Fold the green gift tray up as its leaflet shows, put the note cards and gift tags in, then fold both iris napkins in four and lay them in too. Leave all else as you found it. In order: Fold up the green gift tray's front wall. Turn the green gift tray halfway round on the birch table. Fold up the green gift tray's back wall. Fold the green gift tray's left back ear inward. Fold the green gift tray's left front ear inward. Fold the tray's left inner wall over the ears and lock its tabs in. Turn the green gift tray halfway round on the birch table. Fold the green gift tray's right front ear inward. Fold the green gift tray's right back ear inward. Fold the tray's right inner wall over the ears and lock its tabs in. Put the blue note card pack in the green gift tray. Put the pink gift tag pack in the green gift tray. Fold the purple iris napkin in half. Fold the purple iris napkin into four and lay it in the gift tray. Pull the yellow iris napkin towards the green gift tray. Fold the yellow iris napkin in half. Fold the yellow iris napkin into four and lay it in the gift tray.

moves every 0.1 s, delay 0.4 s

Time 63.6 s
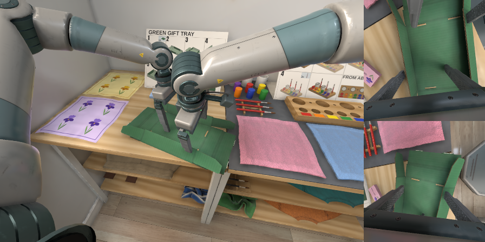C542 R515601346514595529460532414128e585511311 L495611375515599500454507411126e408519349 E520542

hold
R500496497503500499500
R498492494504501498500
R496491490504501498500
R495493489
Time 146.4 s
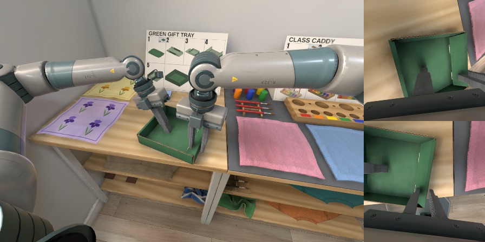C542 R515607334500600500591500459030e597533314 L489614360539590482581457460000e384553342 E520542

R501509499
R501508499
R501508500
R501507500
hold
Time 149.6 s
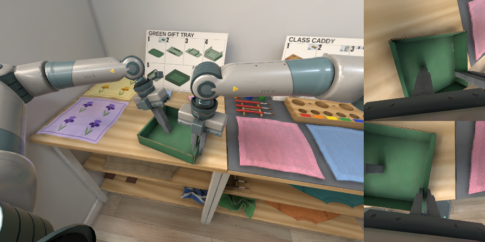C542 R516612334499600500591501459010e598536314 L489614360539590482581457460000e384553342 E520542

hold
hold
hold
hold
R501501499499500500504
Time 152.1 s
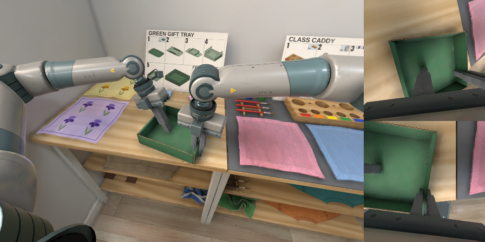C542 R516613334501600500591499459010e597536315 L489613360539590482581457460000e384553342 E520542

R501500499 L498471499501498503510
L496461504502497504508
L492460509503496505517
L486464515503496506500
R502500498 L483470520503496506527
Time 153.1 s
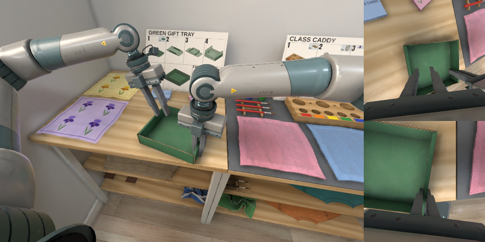C542 R517613333501600500591499459009e598535314 L482593367530595489588468465034e385542341 E520542

R524500505500492499500 L494496542504495508519
R524500505499492499500 L495497544505495508500
R524500504499492500500 L496497544505495507514
R523499504500492500500 L497498544505494507500
R522499504500493500500 L496499543505494507508e526493512
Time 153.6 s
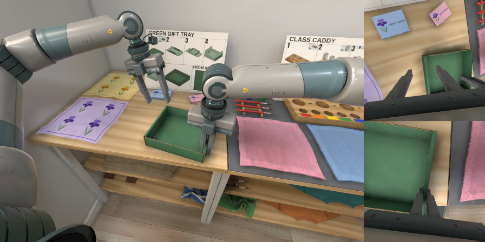C542 R525613336500600500595500469009e606537311 L478591384520598496593479471096e391538345 E520542

R519499504500493499500 L497501541505495506500
R517499503500495499521 L496503539504496505506
R510500501500497499500 L496508538503497505500
R505499500 L496512537503497505504
R501497499 L497516537504497504500
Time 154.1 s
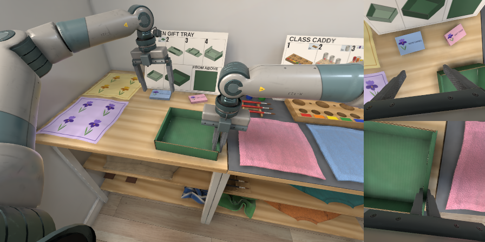C542 R534614338500600499598500479009e612538308 L476591402511599502597490477118e400536349 E520542

R501491499 L498517534504497504500
R500478499 L498512523
R500465499
R500460499500500501500
R501463498e501480494
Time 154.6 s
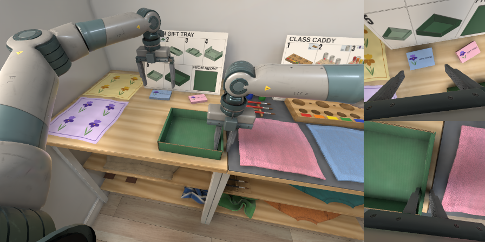C542 R537613338501600499599499483030e615538306 L474597421503600507598498482128e413537355 E520542

R504470499501500503500e508486491
R509475500501500505504e513492489
R516478499501500506500
R523479499501500506504
R531481498501500506500
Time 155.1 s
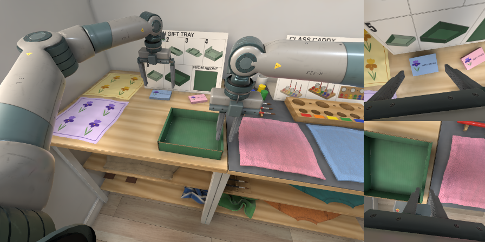C542 R538597339500600500599500483030e616529303 L473599424502600508599500483128e415538356 E520542

R538482498501500507505
R545485498501500507500
R550488498501500506507 L501499499
R555491498501500506500e538511463
R555494498501500506500e535512463
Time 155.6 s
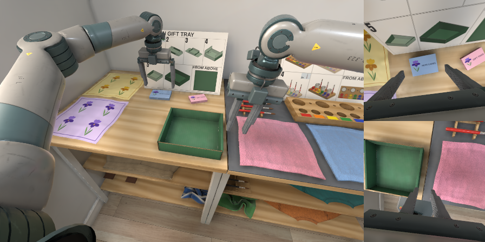C542 R549588339490599501598510483043e628529294 L473599424502600509599500483128e414538355 E520542

R540496498
hold
R505499500
hold
hold
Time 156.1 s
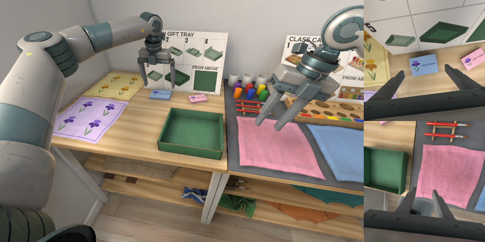C542 R571585339480598503596520483050e644534278 L473599424502600509599500483128e414538356 E520542

hold
R500499498
L500498499
L500498498
hold
hold
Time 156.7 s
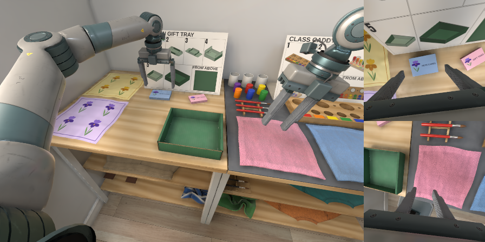C542 R573585339480598503597520484050e645534278 L473599424502600509599500483128e414538356 E520542

L500498499
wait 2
L500506502500498500500
L500514505500497500500
L500520506500496500500
L500521504500496500500
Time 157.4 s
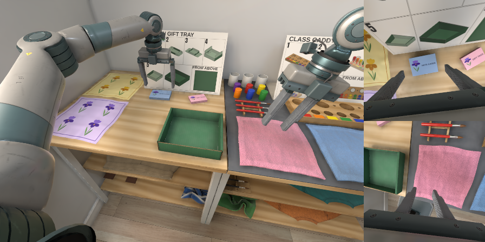C542 R572584339480598503597520484050e645534278 L473598424502600509599500483128e414538356 E520542

L500521502
L500522500
L500520499
L500517499
L500510499
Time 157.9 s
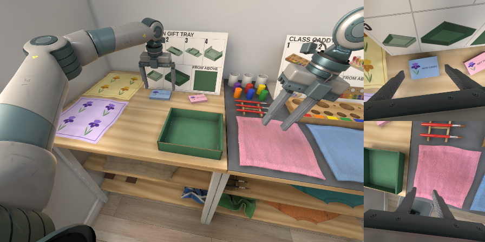C542 R572585339480598503597520483050e645534278 L473606426501600508599500488128e416542357 E520542

hold
hold
L500499499500500500495
hold
hold
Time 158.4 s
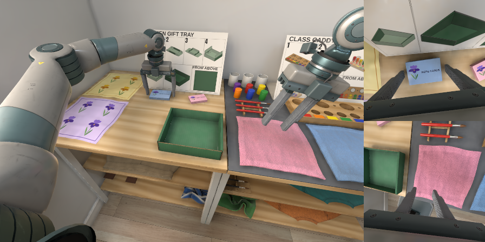C542 R572585339480598503597520484050e645534278 L473614426501600508599500488128e415545357 E520542

L500498498500500500495
hold
L500498499500500500495
L500499499
L500499499501500500495
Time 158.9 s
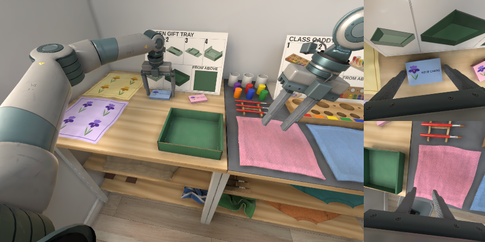C542 R572585339480598503597520484050e645534278 L473614426501600508599500488118e415545357 E520542

hold
L500499499500500500495
hold
L501499499500500500495
hold
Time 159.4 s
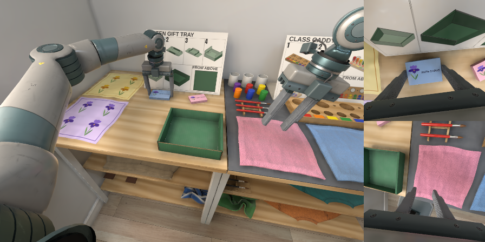C542 R572585339480598503597520483050e645534278 L473614426501600508599500488108e415545357 E520542

hold
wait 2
L501486497e503492500
L502473494e503484499
L506464487
L511465479
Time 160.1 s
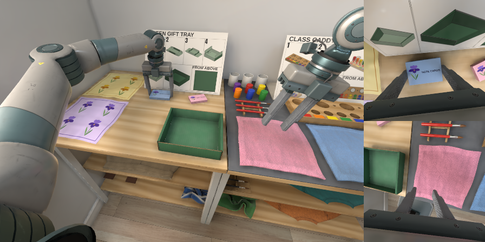C542 R572585339480598503597520484050e645534278 L473614426501600508599500488105e415545357 E520542

L514471474500501500500
L517477472
L518483471
L519485471499501500500
L520487470
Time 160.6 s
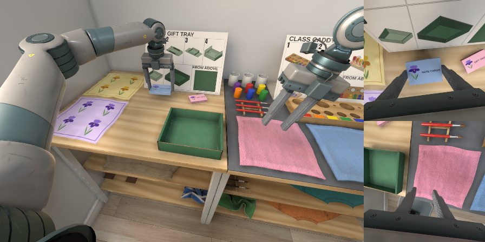C542 R572584339480598503597520484050e645534278 L477601420501600509599500488105e414538355 E520542

L522489469
L523491469500501500500
L524492468
L524493467
L524494466499501500500
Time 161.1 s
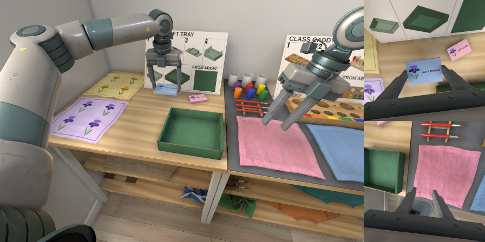C542 R572584339480598503597520484050e645534278 L485595409501600509599500487105e413535355 E520542

L523495467
L523497467e513493502
L523499465500501500500
L523501463
L523503462
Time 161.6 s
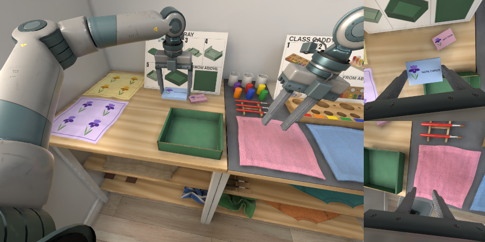C542 R572584339480598503597520484050e645534278 L496592394501600509599500486105e416532355 E520542

L523505462499501500500
L521507464
L519509468
L515512474500501499500
L510516480
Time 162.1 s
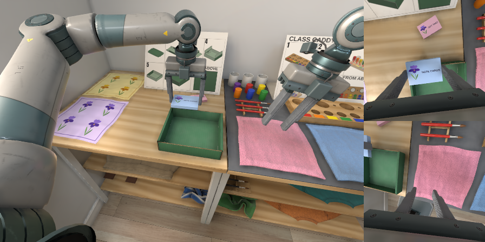C542 R572584339480598503597520484050e645534278 L507593377501600509599501485105e423529356 E520542

L507522486e508510504
L504528490e506512504
L502528495
L500526497
L499520499
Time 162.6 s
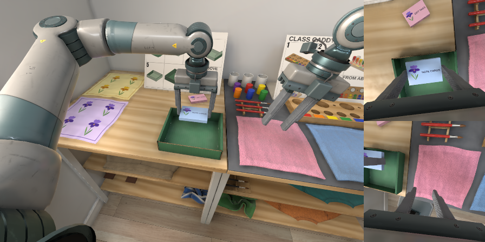C542 R572584339480598503597520484050e645534278 L514600366501600509599500484105e428531358 E520542

L499515499
L500509499
L500505499
hold
L499500499500500500513
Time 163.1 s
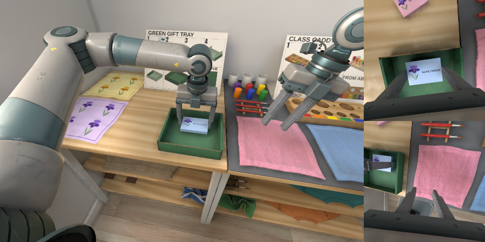C542 R572585339480598503597520483050e645534278 L515611365502600508599500483105e429537359 E520542

hold
hold
hold
hold
hold
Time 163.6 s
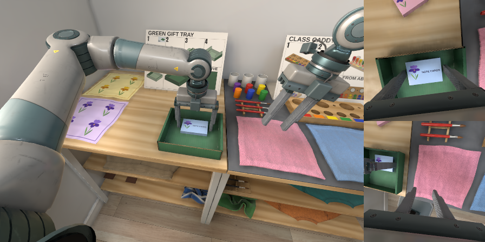C542 R572585339480598503597520484050e645534278 L515613365502600508599500483118e429538359 E520542

hold
hold
L499500500
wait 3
L500492499
L500483499
L500469499
L500461499
L500463501500499500500
L500471504500497500500
